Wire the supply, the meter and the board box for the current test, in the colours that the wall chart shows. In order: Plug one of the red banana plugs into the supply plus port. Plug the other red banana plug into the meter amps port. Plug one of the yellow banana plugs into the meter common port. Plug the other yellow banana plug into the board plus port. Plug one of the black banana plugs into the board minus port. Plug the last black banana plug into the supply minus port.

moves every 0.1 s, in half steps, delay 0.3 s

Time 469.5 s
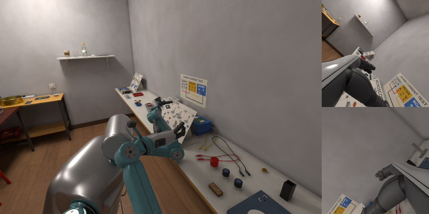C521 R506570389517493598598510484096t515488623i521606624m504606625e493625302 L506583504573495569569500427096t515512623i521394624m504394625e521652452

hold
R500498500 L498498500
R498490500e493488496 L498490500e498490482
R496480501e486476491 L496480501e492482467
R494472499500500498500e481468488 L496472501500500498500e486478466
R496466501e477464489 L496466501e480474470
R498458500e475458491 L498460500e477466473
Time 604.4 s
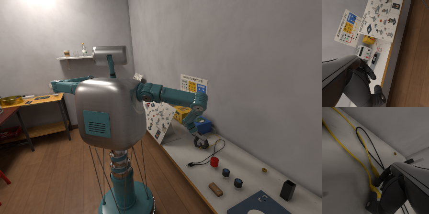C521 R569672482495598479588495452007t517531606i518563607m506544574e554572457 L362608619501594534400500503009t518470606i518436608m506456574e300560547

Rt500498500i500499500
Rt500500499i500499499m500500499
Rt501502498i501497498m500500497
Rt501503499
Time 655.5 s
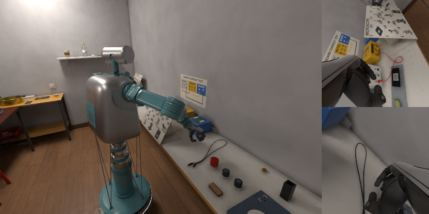C521 R557646464507598480600494508009t518530606i518564608m507544574e512562410 L439608654519594528417500556009t518470606i518436608m506456574e348560625

R479512474500538500500
R479512472500536500500
R479512472498536500500
R479510472498538500500
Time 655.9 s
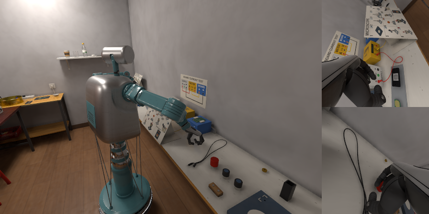C521 R553648458501598479598495480009t518530606i518564608m507544574e513564411 L439608654519594528417500556009t518470606i518436608m506456574e348560625

R479510472500538500500
R479512472500538500500
R479512472500538500500
R479512472498536500500
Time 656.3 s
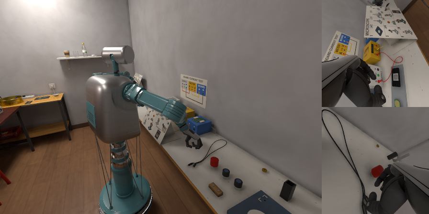C521 R548651452495598479589495454009t518530606i518564608m507544574e514566413 L439608654519594528417500556009t518470606i518436608m506456574e348560625

R479510472498536500500
R479510472500538500500
R481510474500536500500
R481510474500534502500
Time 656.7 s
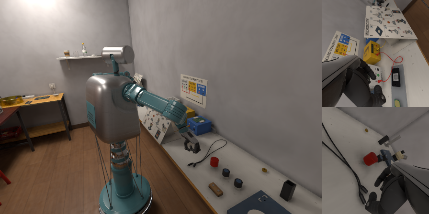C521 R543653446490598481573494432009t518530606i518564608m507544574e515568413 L439608654519594528417500556009t518470606i518436608m506456574e348560625

R485510479500528502500
R489506486500520500500
R494502493
hold
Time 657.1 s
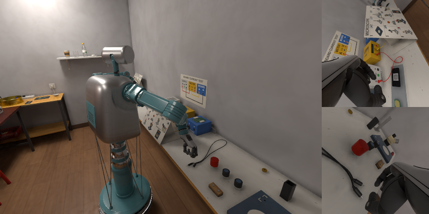C521 R539655441486598484556495417009t518530606i518564608m507544574e515568413 L439608654519594528417500556009t518470606i518436608m506456574e348560625

hold
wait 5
R504524499
R508550498500498500500
R510568498
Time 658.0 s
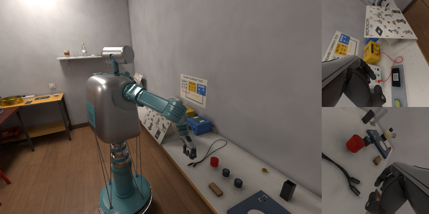C521 R538656440484598486548495412009t518530606i518564608m507544574e515568413 L439608654519594528417500556009t518470606i518436608m506456574e348560625

R510568498498498500500
R513550503500498500500
R516530508500498500500
R512516507
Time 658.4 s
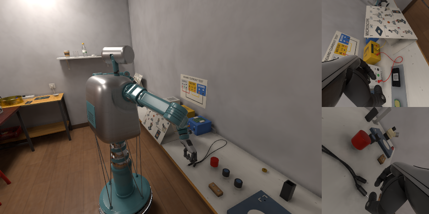C521 R539665439484598486549495413009t518530606i518564608m507544574e516573415 L439608654519594528417500556009t518470606i518436608m506456574e348560625

R505508503i499500499
R500506500i499500500
hold
hold
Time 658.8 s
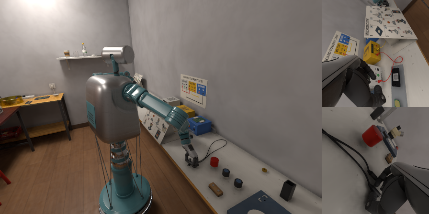C521 R542672440484598485550495413009t518530606i518564608m507544574e517579419 L439608654519594528417500556009t518470606i518436608m506456574e348560625

Rt501502501i500498500
Rt501504501i501495501
hold
Ri501495500
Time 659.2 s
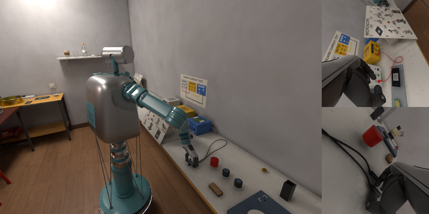C521 R542672440484598485550495413008t517531606i518564607m507544574e517579419 L438608654519594528417500556009t518470606i518436608m506456574e348560625

Rt500502500i500495500
Ri500495500
Rt501498500i500499500
Rt501501499i500498499m500500498
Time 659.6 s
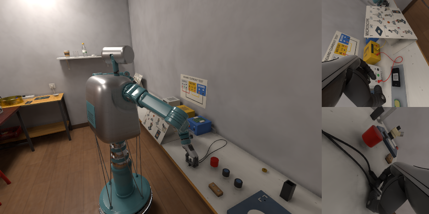C521 R542672440485598485550494413003t517534606i519560608m507544574e517579419 L438608654519594528417500556009t518470606i518436608m506456574e348560626

Rt501503498i501497498m500500497
Rm500500497
Rt501504499i501496499m500500497
Rm500500497
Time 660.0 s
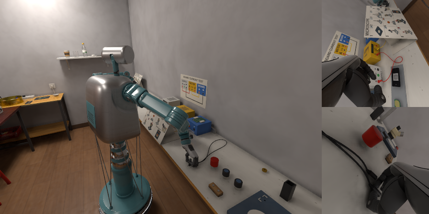C521 R542672440485598485550494413002t517533606i519557607m507544574e517579419 L438608654519594528417500556009t518470606i518436608m506456574e348560626

hold
Rm500500497
R500500500t501506498i501494498m500500497
R500490500t501507497i501492497m500500497
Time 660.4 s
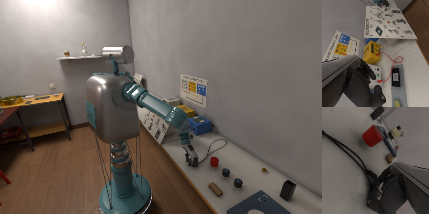C521 R542672440484598485550494413001t518535605i519557607m507544570e517579419 L438608654519594528417500556009t518470606i518436608m506456574e348560625

R501482506500496500500t501508497m500500497
R503480514500490500500t500506498i500494497m500500497
R507486521500482500500t500503499i500497498m500501498
R509490529500472500500
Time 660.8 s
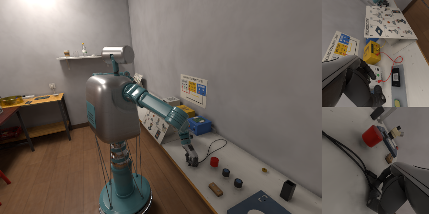C521 R542672440484598485550495413000t518535606i519556608m507544566e517578418 L439608654519594528417500556009t518470606i518436608m506456574e348560625

R508492535500466500500i501496498
R509490537500466500500
R509490537500466500500
R511492537500466500500
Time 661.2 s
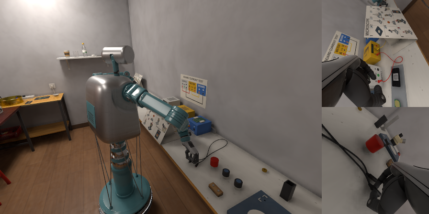C521 R543668444486598483560495421001t518535606i518557608m507545563e517577418 L439608654519594528417500556009t518470606i518436608m506456574e348560625

R511492537500464500500
R511492537500464500500
R510490535502466500500
R513490530502466500500
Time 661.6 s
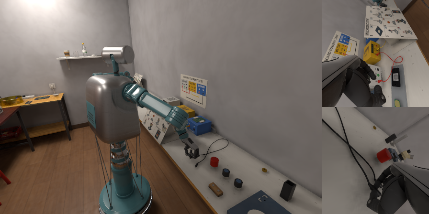C521 R545667452491598480578495438001t518535606i519557608m507545563e518578419 L439608654519594528417500556009t518470606i518436608m506456574e348560625

R515488527500466500500
R516488525500466500500
R518486524502466500500
R518486523502464500500
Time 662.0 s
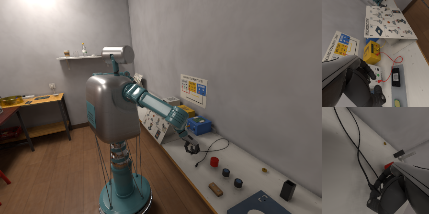C521 R548665458496598479590495457001t518535606i519557608m507545563e518578419 L439608654519594528417500556009t518470606i518436608m506456574e348560625

R518486523500464500500
R518486523500466500500
R518486524500466500500
R518488523500466500500
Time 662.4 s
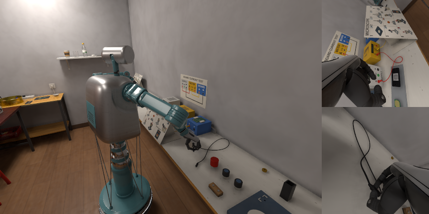C521 R552662464502598479599495485001t518535606i519557608m507545563e517575418 L439608654519594528417500556009t518470606i518436608m506456574e348560625

R518486523502466500500
R518486523502466500500
R518486523500464500500
R518486523500464500500
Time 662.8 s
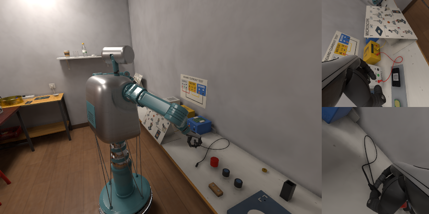C521 R556659469507597479599495510001t518535606i519557608m507545563e517573416 L439608654519594528417500556009t518470606i518436608m506456574e348560625

R518486523502466500500
R518486523502466500500
R518486523500466500500
R516486525500466500500
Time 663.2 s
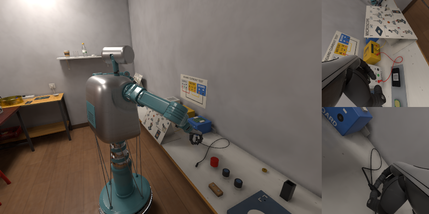C521 R559656473512597481595495532001t518535606i519557608m507545563e516570414 L439608654519594528417500556009t518470606i518436608m506456574e348560625

R513486528500464500500
R508488533500464500500
R501488541500464500500
R495486548500462502500
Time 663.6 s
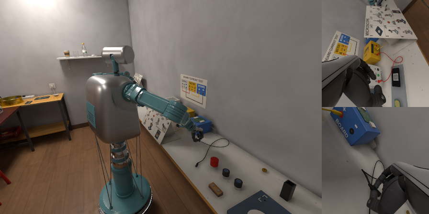C521 R564653479516598485582495557001t518535606i519557608m507545563e515568414 L439608654519594528417500556009t518470606i518436608m506456574e348560625

R490486554500462502500
R488486554500462500500
R488486554498462500500
R488486554498460500500e518508523
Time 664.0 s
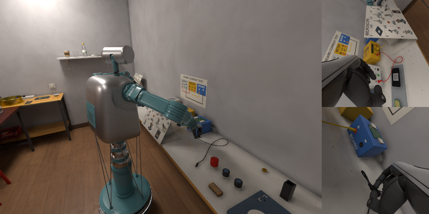C521 R564650488519598490564495577001t518535606i519557608m507545563e516568415 L439608654519594528417500556009t518470606i518436608m506456574e348560625

R488486554498460500500e521504526
R490486554500462500500
R488488554500462500500
R488488554498460500500
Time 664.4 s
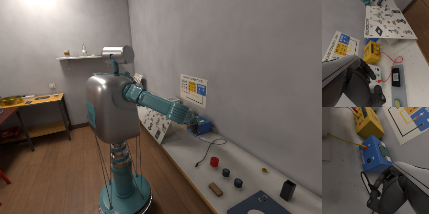C521 R562648499521598494540497592001t518535606i519557608m507545563e519570419 L439608654519594528417500556009t518470606i518436608m506456574e348560625

R488486554498460500500
R488486554498462500500
R490486554498462500500
R491486556498460500500
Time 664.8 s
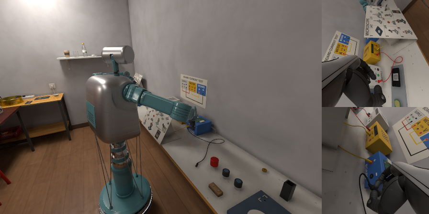C521 R560645511522598500513497599001t518535606i519557608m507545563e524572425 L439608654519594528417500556009t518470606i518436608m506456574e348560625

R491486556500462500500
R490488552500464498500t501505498i501495497
R490490545498468499500t501504499
R492490537498474500500i500496498
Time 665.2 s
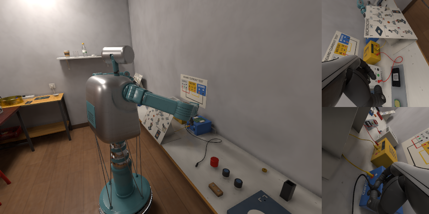C521 R558642521521598504488499599001t517535606i519557608m507545563e528575434 L439608654519594528417500556009t518470606i518436608m506456574e348560626

R495492524500482500500t500503499
hold
Ri501496498
hold
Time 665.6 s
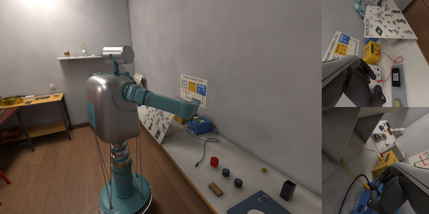C521 R555639533519598508462500592001t518535606i519556608m507545563e532577443 L439608654519594528417500556009t518470606i518436608m506456574e348560625

hold
R507524488
R513550478
R517574475499502502500
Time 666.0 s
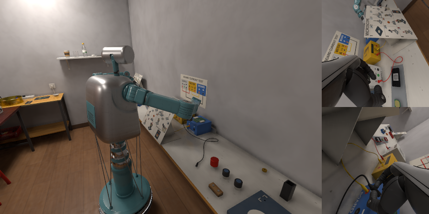C521 R555639534519598509458500591001t518534606i519557608m507545563e532577444 L439608654519594528417500556009t518470606i518436608m506456574e348560625

R516586480499504502500e495528512
R509580488499506502500
R505562495499506502500
R502534500
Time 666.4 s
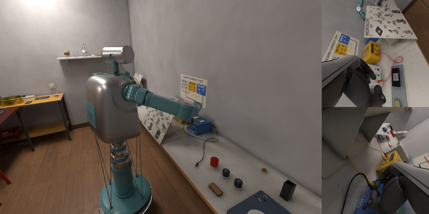C521 R557646531519598509459500591001t518534606i519557608m507545563e531581444 L439608654519594528417500556009t518470606i518436608m506456574e348560625

hold
hold
hold
R502498501500502498500
